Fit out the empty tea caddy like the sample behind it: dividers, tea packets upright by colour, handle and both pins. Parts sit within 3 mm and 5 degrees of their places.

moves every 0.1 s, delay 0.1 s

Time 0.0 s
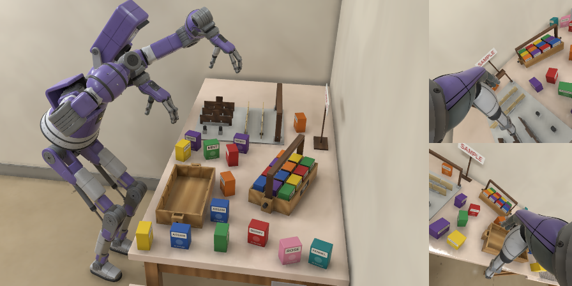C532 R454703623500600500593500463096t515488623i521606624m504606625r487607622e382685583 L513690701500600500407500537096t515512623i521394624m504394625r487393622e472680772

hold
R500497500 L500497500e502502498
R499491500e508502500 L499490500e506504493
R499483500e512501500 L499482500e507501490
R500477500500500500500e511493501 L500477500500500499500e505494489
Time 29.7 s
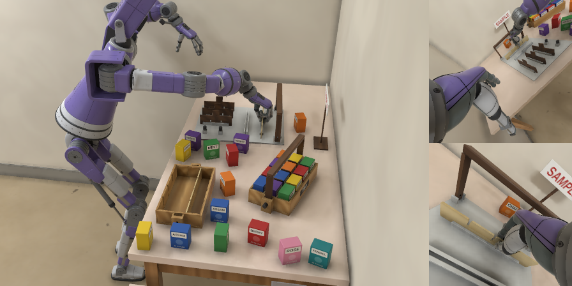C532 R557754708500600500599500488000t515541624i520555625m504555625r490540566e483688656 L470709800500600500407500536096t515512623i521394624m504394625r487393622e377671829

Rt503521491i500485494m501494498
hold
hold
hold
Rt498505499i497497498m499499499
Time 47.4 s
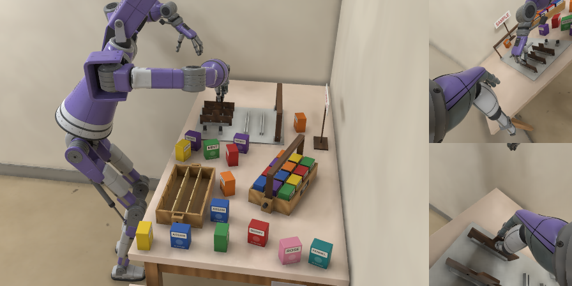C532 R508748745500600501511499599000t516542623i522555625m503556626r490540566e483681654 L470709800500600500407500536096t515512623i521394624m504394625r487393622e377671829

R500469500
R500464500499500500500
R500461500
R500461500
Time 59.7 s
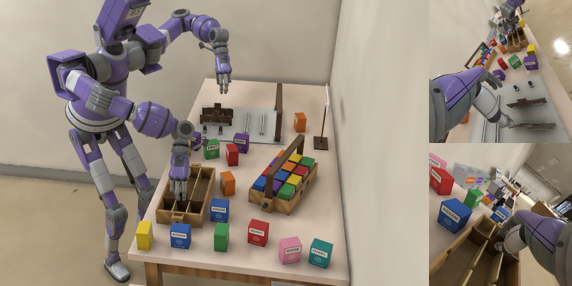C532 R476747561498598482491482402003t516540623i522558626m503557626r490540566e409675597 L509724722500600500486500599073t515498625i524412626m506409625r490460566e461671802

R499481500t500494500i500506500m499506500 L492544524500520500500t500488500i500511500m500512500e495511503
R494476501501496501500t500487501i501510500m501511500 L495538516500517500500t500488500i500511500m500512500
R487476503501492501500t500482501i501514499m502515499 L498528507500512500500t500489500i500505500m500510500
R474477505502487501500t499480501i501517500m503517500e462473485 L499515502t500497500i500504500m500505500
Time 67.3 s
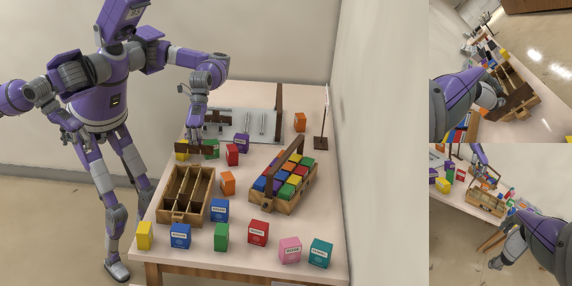C532 R385710583500600500593500463074t515502624i524591625m506591625r490540566e301693618 L483725606505600499518500598000t516456623i522442625m504443626r490460567e505689701

L493516460
L496518474
L499518488499500499500
L502512497
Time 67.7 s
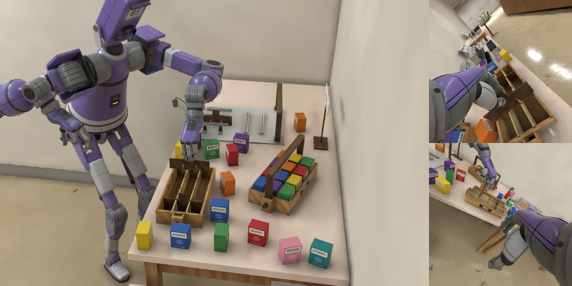C532 R385710583500600500593500463074t515502624i524591625m506591625r490540566e301693618 L480731594505600499519500598000t516456623i522442625m504443626r490460567e499691691

hold
hold
L500500500
hold
L500501500499501499500
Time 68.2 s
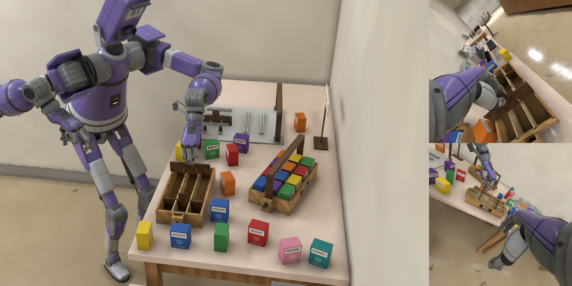C532 R385710583500600500593500463074t515502624i524591625m506591625r490540566e301693618 L481733594506600498519500598000t516456623i522442625m504443626r490460567e499693690

L500501501498501498500
L500501501497501498500
L500501500497502498500
L500501500497502498500
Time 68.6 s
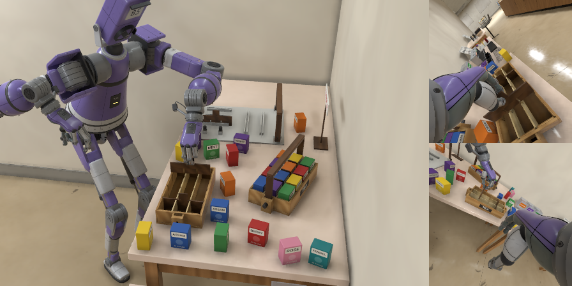C532 R385710583500600500593500463074t515502624i524591625m506591625r490540566e301693618 L481733594508600495521503598000t516456623i522442625m504443626r490460567e500693691

L500501500498502498500
L500501501498501498500
L499501501497501498500
L499502500497502498500
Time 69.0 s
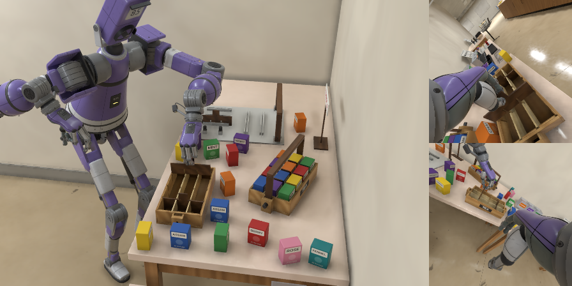C532 R385710583500600500593500463074t515502624i524591625m506591625r490540566e301693618 L481734594512599490524507597000t516456623i522442625m504443626r490460567e500694693

L500502500497502499500
L500503500
L500504500
L499505500
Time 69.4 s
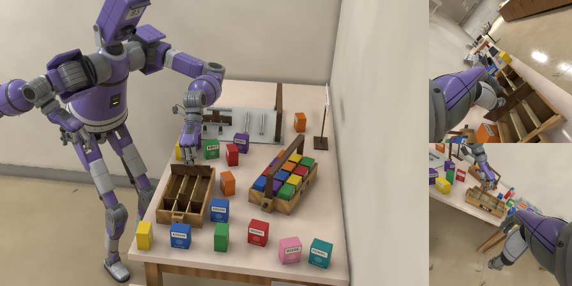C532 R385710583500600500593500463074t515502624i524591625m506591625r490540566e301693618 L481735594512598488525509596000t516456623i522442625m504443626r490460567e501695694

L499505500
L499504500
L500503500500500501500
L501502500501500502500
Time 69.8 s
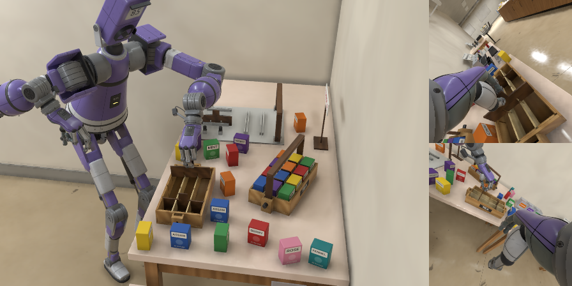C532 R385710583500600500593500463074t515502624i524591625m506591625r490540566e301693618 L480737594512598488525509596000t516456623i522442625m504443626r490460567e501697694

L502502500501500503500
L503502499500500503500
L503503500500500503500
L502504500
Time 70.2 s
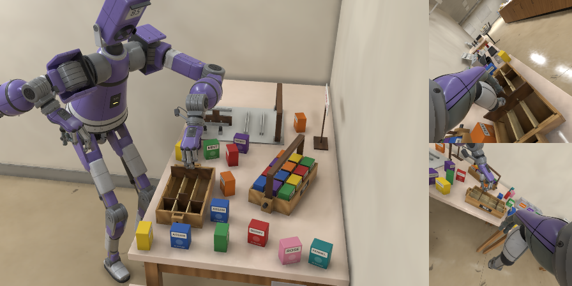C532 R385710583500600500593500463074t515502624i524591625m506591625r490540566e301693618 L481738593508599488525509596000t516456623i522442625m504443626r490460567e500697694

L501504500
L500505500
L500506500
L500506500e500499500
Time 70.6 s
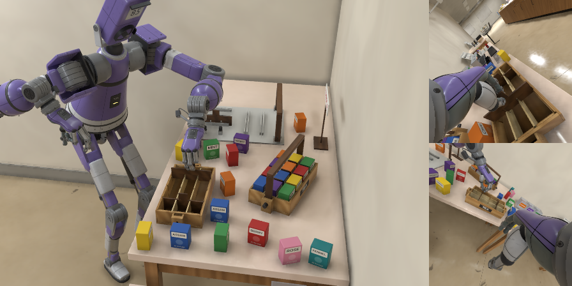C532 R385710583500600500593500463074t515502624i524591625m506591625r490540566e301693618 L481740594507599488525509596000t516456623i522442625m504443626r490460567e500699695

L500505500
L500504500
L500506500
L500506500
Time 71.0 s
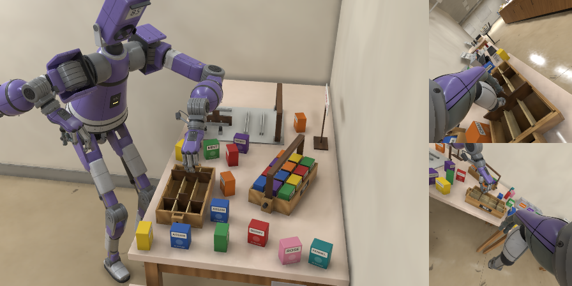C532 R385710583500600500593500463074t515502624i524591625m506591625r490540566e301693618 L481742594507599488525509596000t516456623i522442625m504443626r490460567e500699695

L500505500
L500505500
L500505500
L500505500
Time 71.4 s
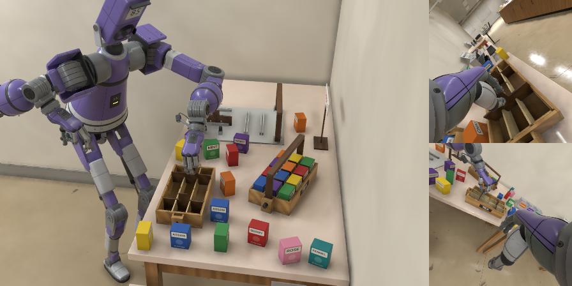C532 R385710583500600500593500463074t515502624i524591625m506591625r490540566e301693618 L481745594507599489525509596000t516456623i522442625m504443626r490460567e500700695

L500505499
L500506499
L500500500
hold
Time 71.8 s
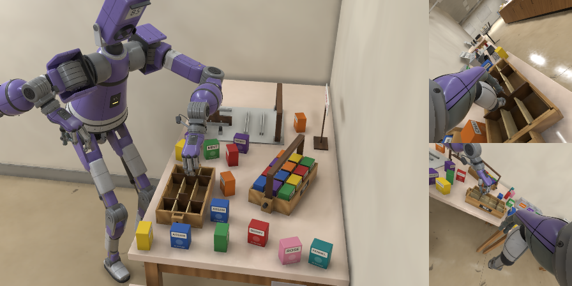C532 R385710583500600500593500463074t515502624i524591625m506591625r490540566e301693618 L481746594507599489525509596000t516456623i522442625m504443626r490460567e500701695

L500498499
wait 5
L499499499
hold
L499500499500500501500
L500501499
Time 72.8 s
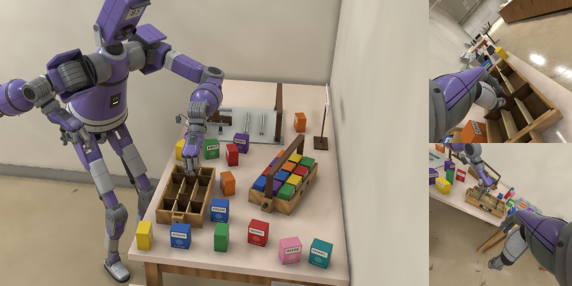C532 R385710583500600500593500463074t515502624i524591625m506591625r490540566e301693618 L481745594507599489525509596000t516457623i522442625m504444626r490460567e500701695

L500503499
L499505499
L499506499
L500500499
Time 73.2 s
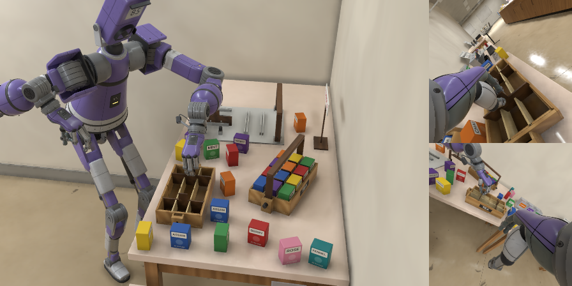C532 R385710583500600500593500463074t515502624i524591625m506591625r490540566e301693618 L481746593506599488525510596000t516457623i522443625m504444626r490460567e500701695

hold
hold
hold
hold
hold
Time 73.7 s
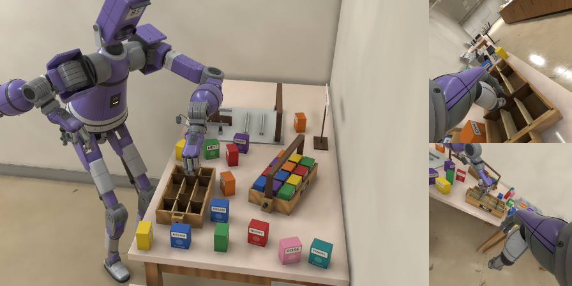C532 R385710583500600500593500463074t515502624i524591625m506591625r490540566e301693618 L481746593506599489525510596000t516457623i522442625m504444626r490460567e500701695

Lt501490496i499506498m500505498
Lt500496499i500502499m500502499
L499500500t500501500i500499500m500499500
Lt500501500i500499500m500499500
Lt500502500i500498500m500498500
Lt500502500i500497500m500497500
Lt500504500i500496500m500496500
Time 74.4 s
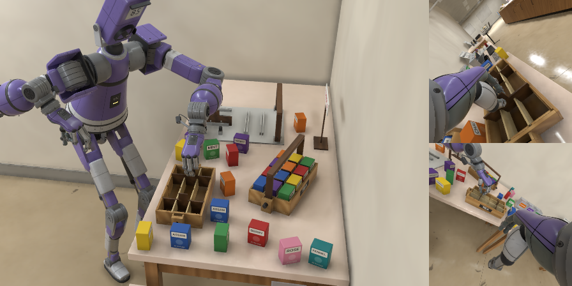C532 R385710583500600500593500463074t515502624i524591625m506591625r490540566e301693618 L481745593506599488525510596004t515460623i522441625m504442627r490460567e500701695

Lt500503500i500498500
Lt500504500i500501500m500497500
Lt500504500i501501500m501499499
Lt500504501m502500499
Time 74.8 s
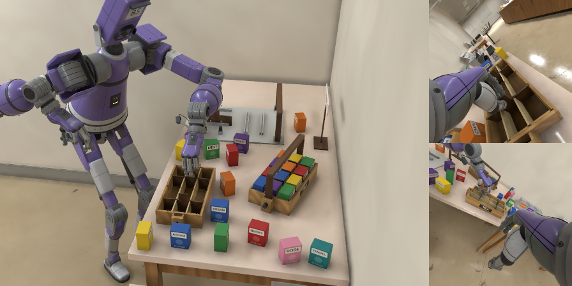C532 R385710583500600500593500463074t515502624i524591625m506591625r490540566e301693618 L481746593506599489525510596011t515464623i522439625m504438626r490460567e500701695

Lt500503501i501499500
L501498500t500502501
L500489500
L502480500501500500500t500501500i501500500
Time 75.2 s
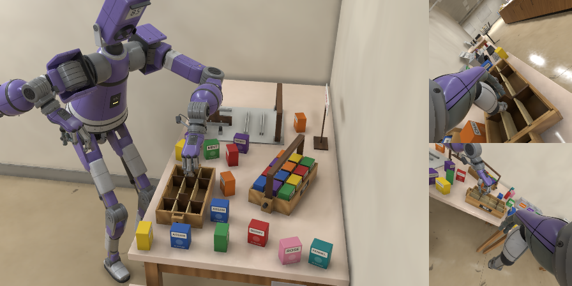C532 R385710583500600500593500463074t515502624i524591625m506591625r490540566e301693618 L481745593506599489525509596014t515467624i523438625m506438626r490460567e500701695

L512481501504500501500
L522489501506500503500
L526498501507500504500
L525504501507500504500
